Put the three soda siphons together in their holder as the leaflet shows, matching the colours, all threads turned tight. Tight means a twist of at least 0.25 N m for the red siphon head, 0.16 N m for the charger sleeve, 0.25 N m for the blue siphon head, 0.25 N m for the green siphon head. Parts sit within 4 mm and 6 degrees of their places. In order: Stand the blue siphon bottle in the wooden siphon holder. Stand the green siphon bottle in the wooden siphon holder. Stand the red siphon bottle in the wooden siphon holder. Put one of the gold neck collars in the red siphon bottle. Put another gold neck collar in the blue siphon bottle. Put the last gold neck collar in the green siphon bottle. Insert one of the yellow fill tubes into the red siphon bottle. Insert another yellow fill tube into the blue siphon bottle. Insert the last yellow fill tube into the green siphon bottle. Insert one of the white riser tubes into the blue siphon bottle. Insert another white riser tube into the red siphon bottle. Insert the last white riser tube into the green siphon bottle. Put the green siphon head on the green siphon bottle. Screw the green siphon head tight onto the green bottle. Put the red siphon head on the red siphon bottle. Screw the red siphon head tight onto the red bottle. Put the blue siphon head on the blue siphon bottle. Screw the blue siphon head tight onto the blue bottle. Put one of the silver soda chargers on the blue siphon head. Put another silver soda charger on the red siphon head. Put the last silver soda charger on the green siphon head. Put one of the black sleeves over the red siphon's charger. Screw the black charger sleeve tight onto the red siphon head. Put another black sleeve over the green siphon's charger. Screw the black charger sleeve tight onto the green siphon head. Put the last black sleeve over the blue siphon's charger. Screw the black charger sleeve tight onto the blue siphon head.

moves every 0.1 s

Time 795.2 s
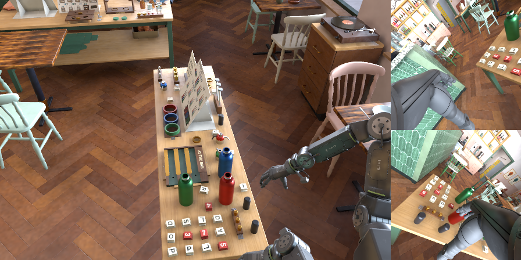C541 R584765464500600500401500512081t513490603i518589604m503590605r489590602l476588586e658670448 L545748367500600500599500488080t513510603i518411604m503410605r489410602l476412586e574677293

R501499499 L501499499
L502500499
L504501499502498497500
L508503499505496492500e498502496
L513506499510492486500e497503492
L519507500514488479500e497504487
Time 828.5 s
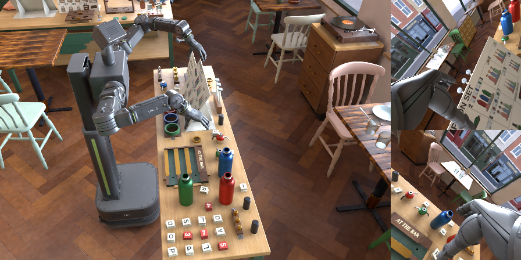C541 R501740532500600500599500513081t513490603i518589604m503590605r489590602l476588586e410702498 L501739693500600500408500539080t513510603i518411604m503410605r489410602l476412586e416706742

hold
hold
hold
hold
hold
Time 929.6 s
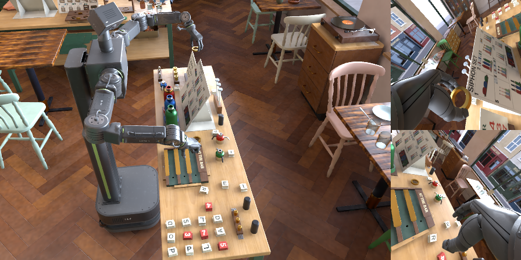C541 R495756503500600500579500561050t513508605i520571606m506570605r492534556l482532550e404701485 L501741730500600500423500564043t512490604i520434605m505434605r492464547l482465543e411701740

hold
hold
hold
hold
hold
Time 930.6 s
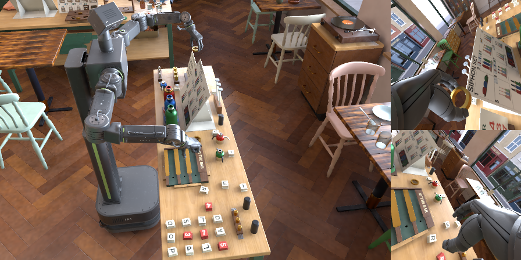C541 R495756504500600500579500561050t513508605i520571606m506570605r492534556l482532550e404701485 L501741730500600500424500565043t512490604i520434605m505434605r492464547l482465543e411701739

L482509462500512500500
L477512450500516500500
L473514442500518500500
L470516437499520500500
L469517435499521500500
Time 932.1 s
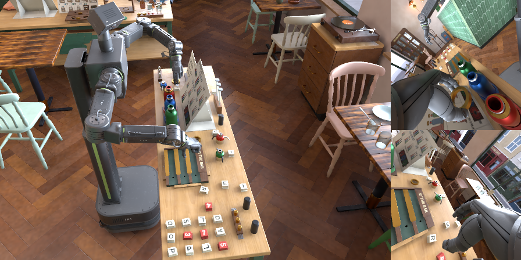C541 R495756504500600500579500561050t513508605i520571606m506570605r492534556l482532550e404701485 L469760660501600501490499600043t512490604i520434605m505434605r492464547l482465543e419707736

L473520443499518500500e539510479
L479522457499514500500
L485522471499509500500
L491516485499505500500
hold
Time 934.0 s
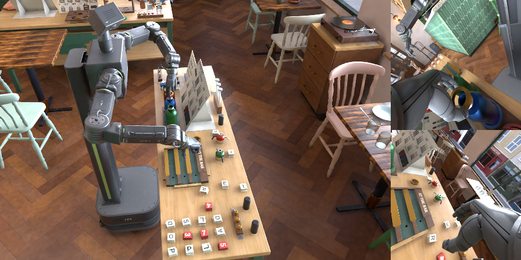C541 R495756504500600500579500561050t513508605i520571606m506570605r492534556l482532550e404701485 L461770643499600500509500600043t512490604i520434605m505434605r492464547l482465543e431712729

L498508501
L499510501
L499515501
L499519501500500500500
L499519501
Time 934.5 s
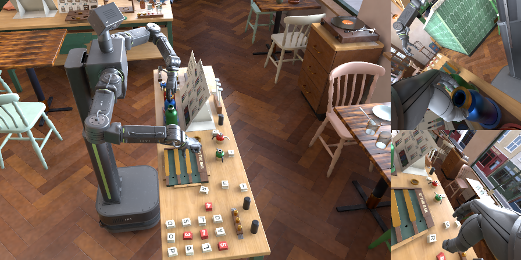C541 R495756504500600500579500561050t513508605i520571606m506570605r492534556l482532550e404701485 L461775643498600501509500600043t512490604i520434605m505434605r492464547l482465543e431714729

L499516501
L498511501
hold
hold
hold
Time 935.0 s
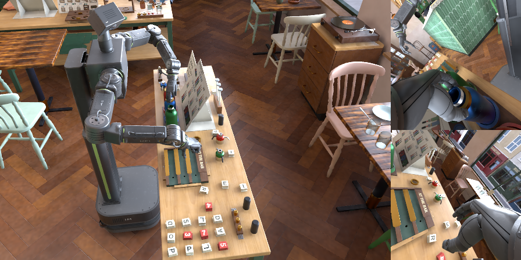C541 R495756504500600500579500561050t513508605i520571606m506570605r492534556l482532550e404701485 L461780643498600501509500600043t512490604i520434605m505434605r492464547l482465543e431716728

hold
R500505511500498500500t500494500i500506500m500506500 Lt500492499i499504499m500504499
R500511522500496500500 Lt501500500i500500501m500501500
R502520538500493500500 Lt500501500i500499500m500499500
R502526549500491500500 Lt500501500i500498500m500498500
R503531558500489500500 Lt500502500i500498500m500498500
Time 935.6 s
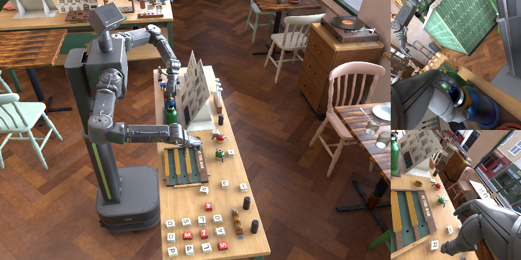C541 R496761513500600500576500565062t512502605i520576606m506576605r492534556l482532550e408702485 L461780643498600501509499600047t512492604i520432606m505432605r492464547l482465543e431716728

R503533562500489500500 Lt500502500i500497500m500497500
R503534564500488500500 Lt500507500i500492500m500492500r500502502l500500502
R503534564500488499500 Lt500506500r500503503l500501503
R502535564500488499500 Lt500504500r500501505l501502505
R502535564501488499500 Lr500500503
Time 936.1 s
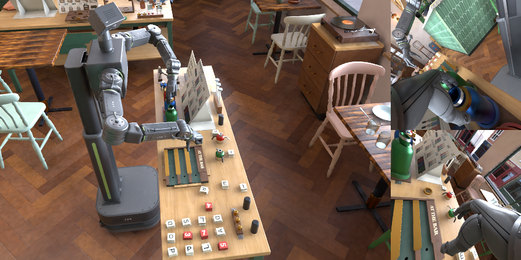C541 R498775537500600499564501577062t513502605i520577606m506576605r492534556l482532550e422706488 L461780643498600501509499600061t512498604i520424606m506424605r492466550l482466546e431716728

R503534565501488500500e545518518 Lr500500502l500500502
R503534565501488500500e547518522 L499497500r500500502l500500501
R503534565500488499500 L499487500l500500502
R503535564500488499500 L499475502500499500500r500500502
R502535564500488499500 L500466513500493500500r500500502
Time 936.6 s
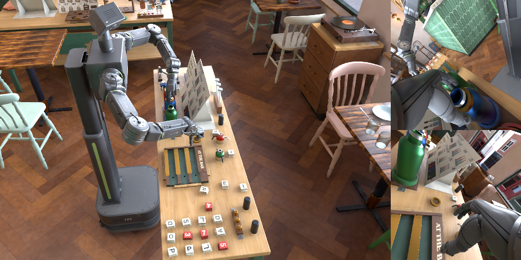C541 R500789562500600500551500586062t513502605i520577606m506576605r492534556l482532550e440714496 L461777643498600501509499600062t512498604i520423606m506424605r492466554l482467549e431715729

R503535564500488499500 L501464527500486500500
R502535564500488500500 L503472546500475500500
R502534564500488500500e539526546 L504483561500467499500
R502535560500489499500e535526548 L504493570500462499500
R502535554500490499500 L504501573500460499500
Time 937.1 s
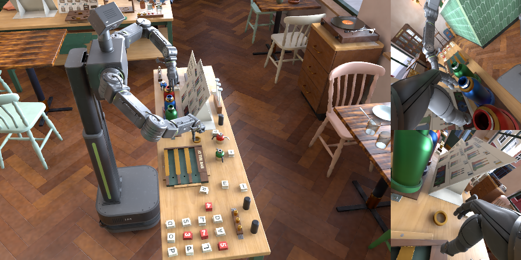C541 R501803587499600500536500593062t513502605i520577606m506576605r492534556l482532550e456724512 L463767661499600500476500597062t512498604i520423606m506424605r492466555l482467550e413709739

R502533540500493499500 L504511573500460500500
R501528525 L505519572500461500500
R500519512 L505528570501462500500
R500510505 L505533568501463499500
L504536565502464499500
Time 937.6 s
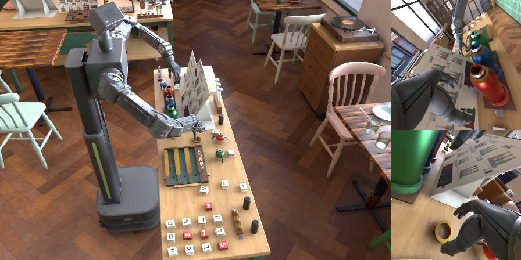C541 R502813598500600500530500595062t513502605i520577606m506576605r492534556l482532550e461731523 L466775689499600499430500571062t512498604i520423606m505424605r492466555l482467550e391707743

L503536561501467499500
L502531551501472499500
L502524539501479499500
L501515523501487500500
L500508511501493500500
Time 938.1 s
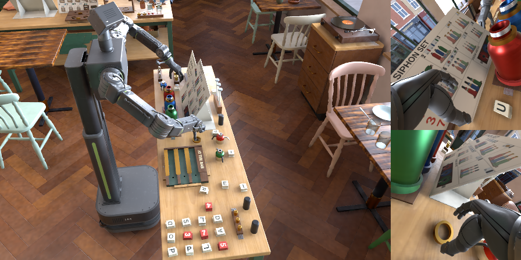C541 R502814598500600500530500595062t513502605i520577606m506576605r492534556l482532550e461732523 L467786708500600499409500542062t512498604i520423606m505424605r492466555l482467550e386707743

hold
hold
hold
R499500499
R499501499
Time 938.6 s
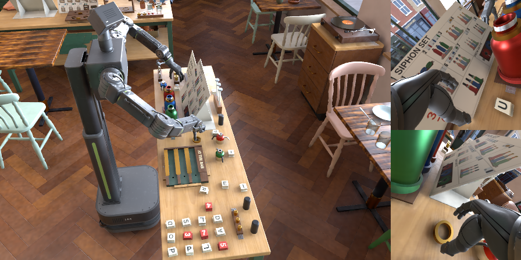C541 R502814598500600500530500595062t513502605i520577606m506576605r492534556l482532550e461732523 L467787709500600500408500539062t512498604i520423606m505424605r492466555l482467550e386707743

R498506499
R498512498501499500500
R498516498
R498517499
R498515499
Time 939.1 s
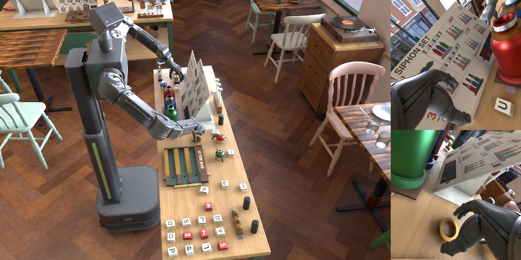C541 R502819598500600500529500596062t513502605i520577606m506576605r492534556l482532550e460735524 L467787709500600500408500539062t512498604i520423606m505424605r492466555l482467550e386707743

R499511500t500503500i500499500m499497500
R499507499t500505500i500496500m499495500
Rm500495500
Rt500505500i500496500m500495500
Rt500504500i500496500m500495500
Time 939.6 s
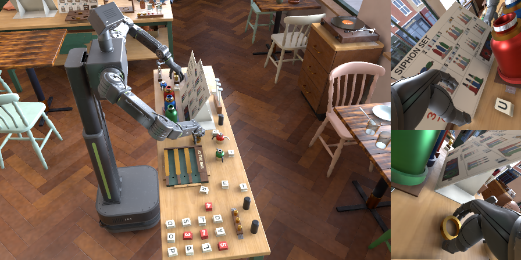C541 R502822598500600501529500596051t513507605i520572606m505570605r492534556l482532550e460737525 L467787709500600500408500539062t512498604i520423606m505424605r492466555l482467550e386707743

Rt500504500i500496500m500495500
Rt500504500i500496500m500495500
Rt500499500i500496500m501500500
Rt500499500i500495500m500501500
Rt500501500i500500499m500499500
Rt500509499i499498499m500496499r500500499
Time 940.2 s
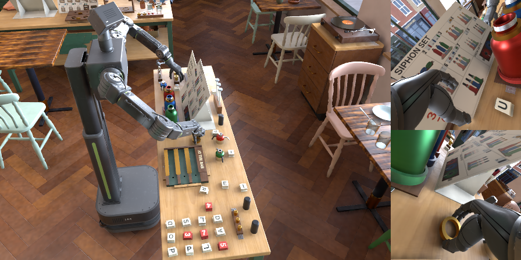C541 R502822598500600500529500596047t513508605i520567605m505567605r492534556l482532550e460737525 L467787709500600500408500539062t512498604i520423606m505424605r492466555l482467550e386707743

Rt501515499i499496500m500493499r500500497l501501498
R499497500t501517498i499493500m500492499
R499487500t501515498m500492498r500500497l501500498
R499474500t501515498i499491499m500490498l500500498
R497459500r500500498l500500498e504475486
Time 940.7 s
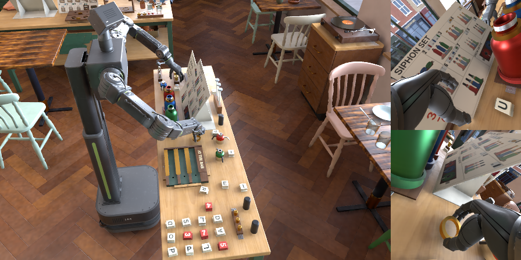C541 R502817598500600500530500596043t513511605i520567606m506566605r492533552l482533547e460735524 L468787709500600500408500539062t512498604i520423606m505424605r492466555l482467550e386707743

R494448501500498500500r500500498l500500498
R488439505500495500500
R481434509500491500500t501516498m499492498r500500498l500501498
R473433513500487500500
R466434516500484501500e503470491
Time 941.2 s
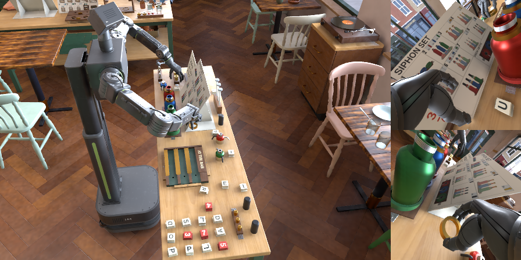C541 R496793601501600500520499598043t513511605i520567605m505566605r492533549l482534544e461723517 L467787709500600500408500539062t512498604i520423606m505424605r492466555l482467550e386707743

R459437520500481501500i500492499m500492498r500501499l500501499
R455441523500479501500
R451445525500477500500
R448450526500475500500t500516498r499501499
R444460527500473501500
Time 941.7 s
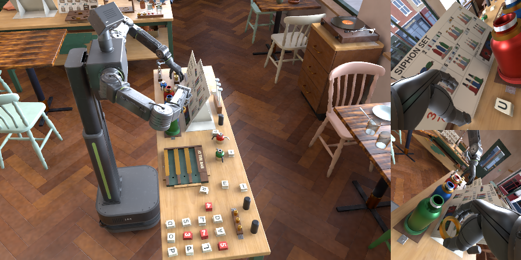C541 R479771611501600501491500600043t512511605i520567605m505566605r492535548l482535543e463714517 L467787709500600500408500539062t512498604i520423606m505424605r492466555l482467550e386707743

R444472527500473501500
R455490522500478501500e514498522
R469505515500485501500
R482510508
hold
